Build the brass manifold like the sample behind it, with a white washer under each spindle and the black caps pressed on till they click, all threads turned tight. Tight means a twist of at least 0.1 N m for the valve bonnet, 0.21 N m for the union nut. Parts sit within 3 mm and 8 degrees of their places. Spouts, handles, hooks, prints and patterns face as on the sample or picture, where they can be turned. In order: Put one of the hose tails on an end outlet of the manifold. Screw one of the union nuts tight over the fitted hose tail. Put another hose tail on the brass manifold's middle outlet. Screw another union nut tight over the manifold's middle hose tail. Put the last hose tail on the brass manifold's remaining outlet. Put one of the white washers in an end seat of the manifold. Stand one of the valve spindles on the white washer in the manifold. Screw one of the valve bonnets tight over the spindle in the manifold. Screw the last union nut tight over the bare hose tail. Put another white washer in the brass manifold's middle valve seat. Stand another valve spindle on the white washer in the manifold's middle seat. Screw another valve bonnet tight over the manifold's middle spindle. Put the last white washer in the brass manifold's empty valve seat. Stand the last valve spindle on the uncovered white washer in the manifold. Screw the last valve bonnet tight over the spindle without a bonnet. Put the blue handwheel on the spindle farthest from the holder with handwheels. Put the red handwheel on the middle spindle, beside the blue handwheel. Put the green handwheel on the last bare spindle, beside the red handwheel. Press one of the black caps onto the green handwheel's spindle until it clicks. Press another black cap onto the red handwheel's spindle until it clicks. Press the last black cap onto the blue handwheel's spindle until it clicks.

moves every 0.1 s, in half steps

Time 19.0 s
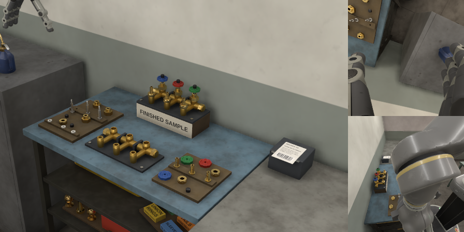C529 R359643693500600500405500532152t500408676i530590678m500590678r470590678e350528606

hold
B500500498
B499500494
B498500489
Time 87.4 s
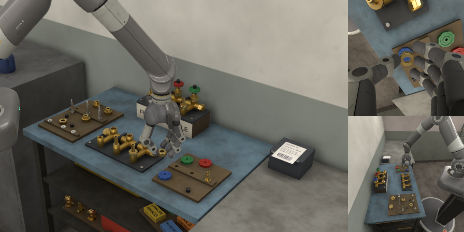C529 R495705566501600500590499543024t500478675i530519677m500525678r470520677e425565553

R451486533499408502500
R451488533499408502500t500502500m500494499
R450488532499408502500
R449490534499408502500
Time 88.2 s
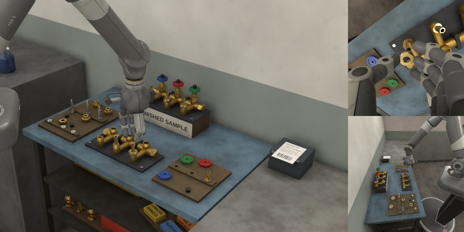C529 R473700581500600500468500595025t500477676i530520677m500524678r470520677e415557547

R451498533500408500500
R455502530499408502500
R457504529499408502500
R462506528502408501500
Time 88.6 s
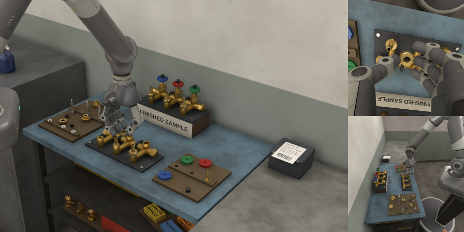C529 R462700588500600499413501550024t500477675i530520677m500525679r470520677e414556545

R463510525502410501500
R472514517500414500500
R482516513500424500500
R491510507500454500500
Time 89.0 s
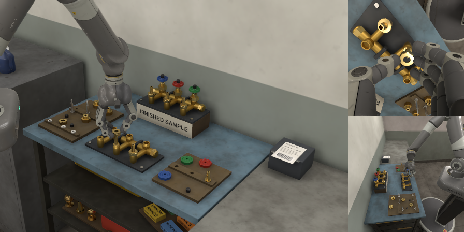C529 R455703593501600500403501477024t500477675i530520677m500525679r470520677e416558543

R495504502
hold
hold
R503510499501500503500
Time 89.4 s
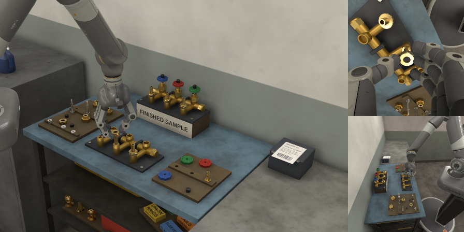C529 R454704594501600500404501471024t500477675i530520677m500525679r470520677e417558543

R502520501
R502528501
R500530500
R500528500
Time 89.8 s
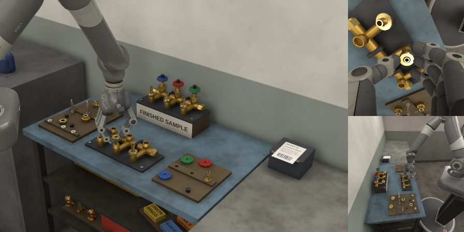C529 R455709594500600500404500471024t500477675i530520677m500525679r470520677e421562544

R500524500
R500518500
R500512500
hold
